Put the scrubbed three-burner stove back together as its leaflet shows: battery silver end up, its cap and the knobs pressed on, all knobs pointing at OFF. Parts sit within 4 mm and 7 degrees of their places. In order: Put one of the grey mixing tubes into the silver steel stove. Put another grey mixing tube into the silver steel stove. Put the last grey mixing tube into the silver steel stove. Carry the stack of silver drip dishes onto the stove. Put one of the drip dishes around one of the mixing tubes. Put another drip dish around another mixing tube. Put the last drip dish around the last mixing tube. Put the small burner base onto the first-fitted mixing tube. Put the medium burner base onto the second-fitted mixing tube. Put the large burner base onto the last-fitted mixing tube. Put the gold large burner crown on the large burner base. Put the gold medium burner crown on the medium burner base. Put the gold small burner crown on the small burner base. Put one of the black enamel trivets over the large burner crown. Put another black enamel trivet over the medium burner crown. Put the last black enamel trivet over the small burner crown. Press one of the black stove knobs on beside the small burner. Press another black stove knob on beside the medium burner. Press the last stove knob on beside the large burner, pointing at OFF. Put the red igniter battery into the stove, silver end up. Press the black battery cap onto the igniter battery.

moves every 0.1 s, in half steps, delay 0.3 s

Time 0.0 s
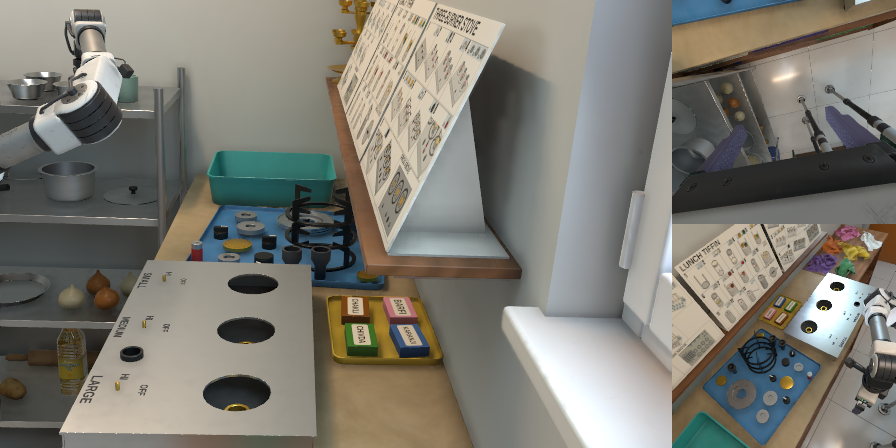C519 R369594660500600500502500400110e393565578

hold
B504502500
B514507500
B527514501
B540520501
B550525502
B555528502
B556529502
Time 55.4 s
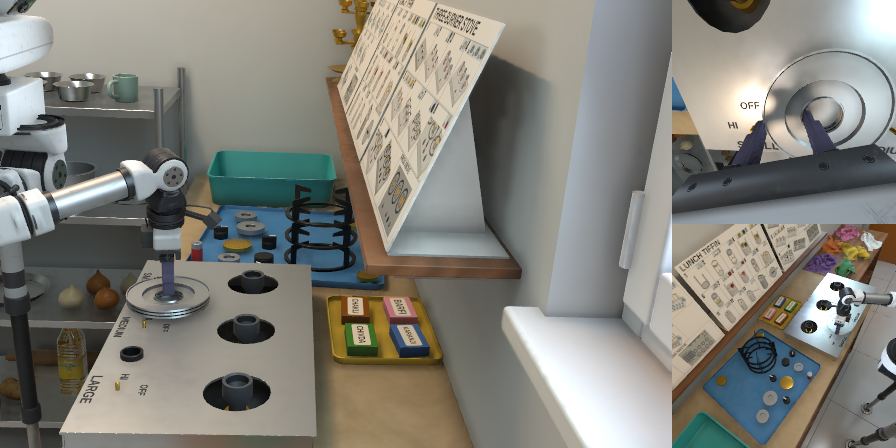C519 R428645570497599512521512403051e353604519

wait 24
R499516504508500502500
R499522504510500502500
R499528504
R499534504511500505500
R499538504
R499540506
hold
hold
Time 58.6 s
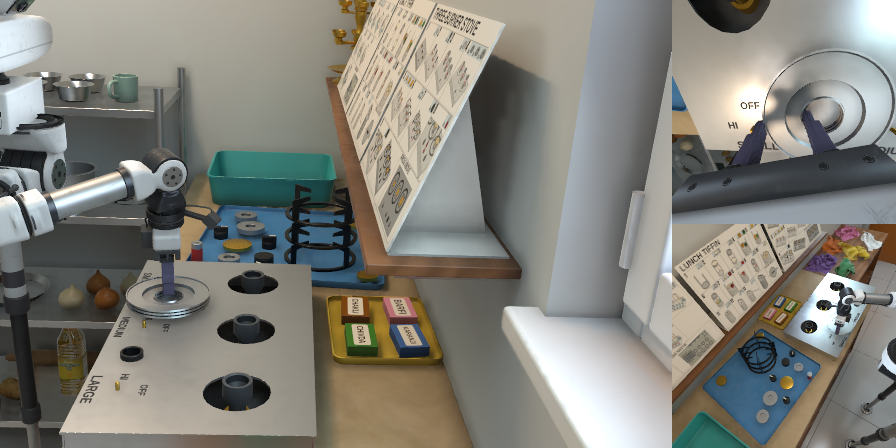C519 R428645570498599512521512403051e353604519

R499534504
R499526504509500504500
R499518504
R499512504507500504500
R500510502
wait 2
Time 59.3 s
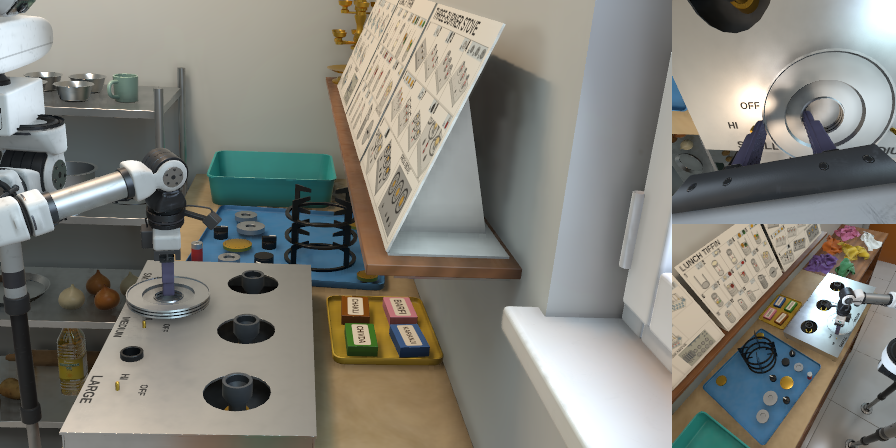C519 R428645570497599512521512403051e353604519

hold
hold
hold
hold
hold
hold
R500510502507500504500
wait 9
R498510501507500506500
hold
hold
hold
hold
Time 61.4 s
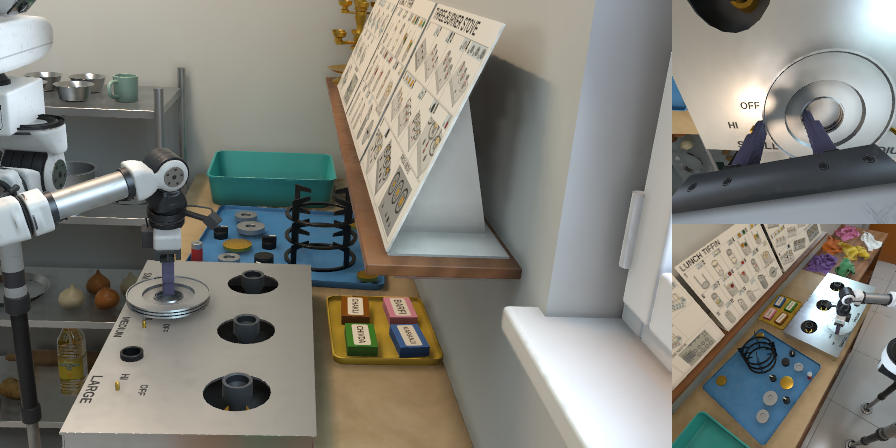C519 R428645570497599512521512403051e353604519

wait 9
R498510501507500506500
hold
hold
hold
R497516503507500506500
R497522503508500508500
R497528503
R497534503510500509500
R497538505
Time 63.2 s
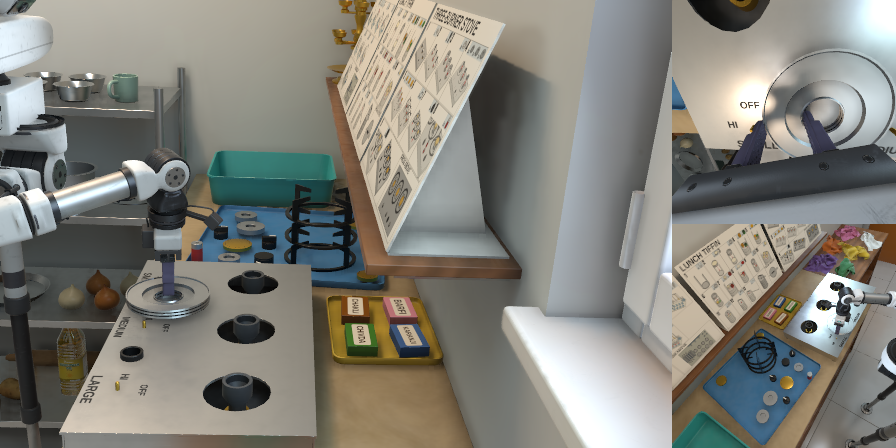C519 R428645570496599512521513403051e353604519

R497540505
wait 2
R497534503
R497526503509500506500
R497518503
R497512503507502506500
R497510503
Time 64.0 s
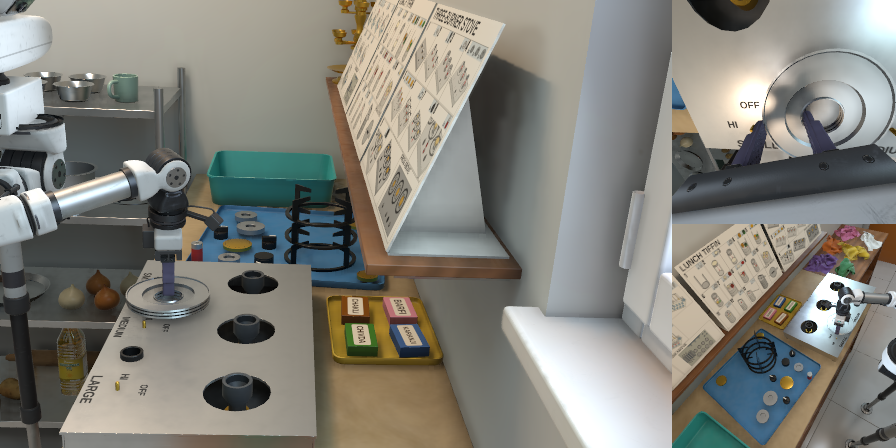C519 R428645570495599512521513403051e354604519

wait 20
R498510501507500506500
hold
hold
hold
hold
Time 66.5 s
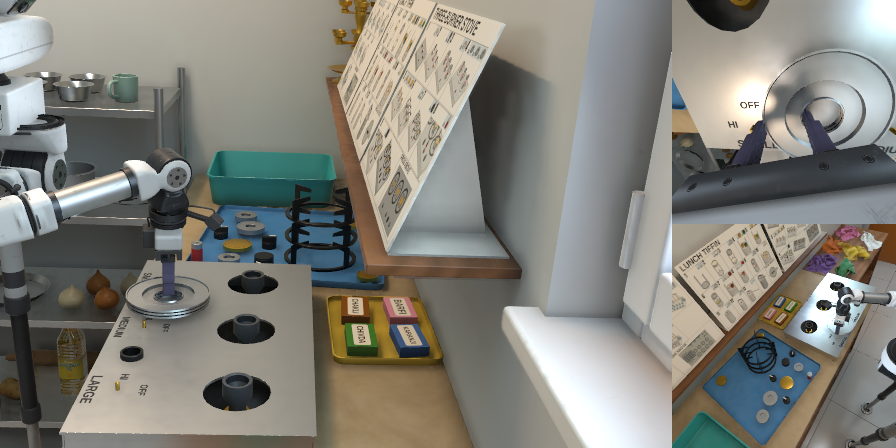C519 R428645570494599512521513403051e354604519

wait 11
R497516503
R497522503509500506500
R497528503
R497534503510500509500
R497538505
R497540505
hold
hold
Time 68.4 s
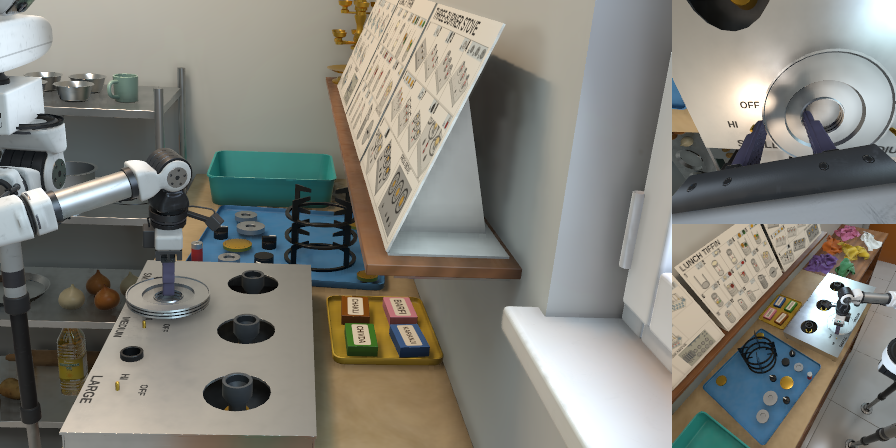C519 R428645570494599512521513403051e354604519

R497534503
R497526503509500506500
R497518503
R497512503507500506500
R497510503
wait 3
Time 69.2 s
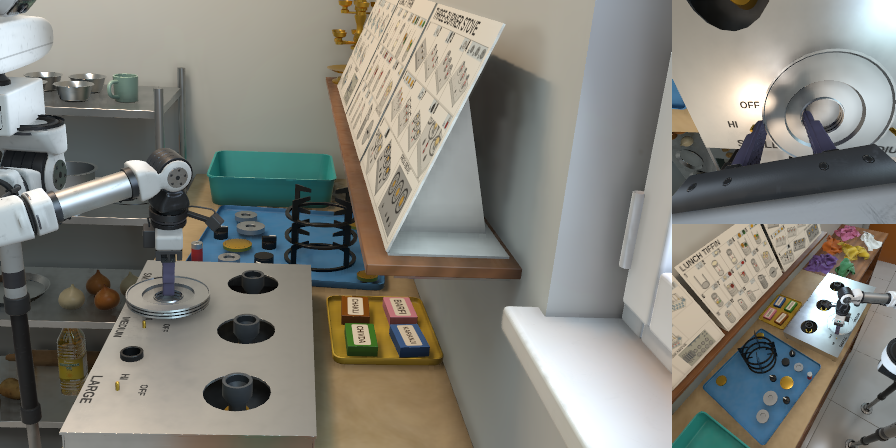C519 R428645570494599512521513403051e354604519

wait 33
R497516503506500508500
R497522503508500508500
R497528503
R497534503511502507500
R497538505
R497540505510502509500
hold
